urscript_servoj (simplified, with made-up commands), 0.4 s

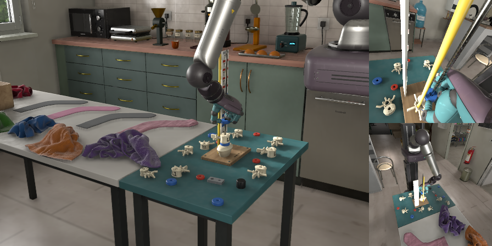R joints 12 70 24 100 109 -67 28, 439 -85 123, 24 -27 -93, -74 -68 0, 16, tips 17 25 106, 17 68 108, 6 45 63, -10 43 56, -22 42 51. Torso joints 792. Base. Camera -64 1127 561, 45 -83 -32, -88 -47 -1
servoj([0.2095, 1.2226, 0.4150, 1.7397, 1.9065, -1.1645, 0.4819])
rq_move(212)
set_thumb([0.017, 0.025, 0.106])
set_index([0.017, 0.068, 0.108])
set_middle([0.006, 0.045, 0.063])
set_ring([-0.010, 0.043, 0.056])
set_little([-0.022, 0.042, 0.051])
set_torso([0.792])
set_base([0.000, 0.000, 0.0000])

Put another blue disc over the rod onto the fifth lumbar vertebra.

servoj([0.1896, 1.3158, 0.3863, 1.6803, 1.8713, -1.1313, 0.5102])
rq_move(252)
set_thumb([0.017, 0.028, 0.105])
set_index([0.018, 0.062, 0.106])
set_little([-0.021, 0.041, 0.052])
